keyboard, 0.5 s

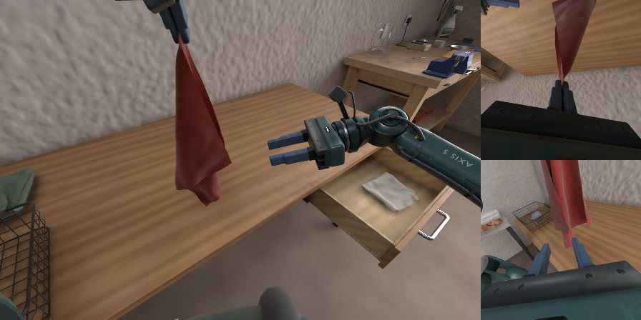R 72 269 345, -95 30 3, 3 0 100, 43. L -92 58 373, 1 78 62, -100 2 -1, 2. Base. Head 9 40. Camera 1306, 0 65 76, 100 0 0

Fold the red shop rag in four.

R> a3 r2 w5 q9 j1 z3 L> d1 s15 e16 x2
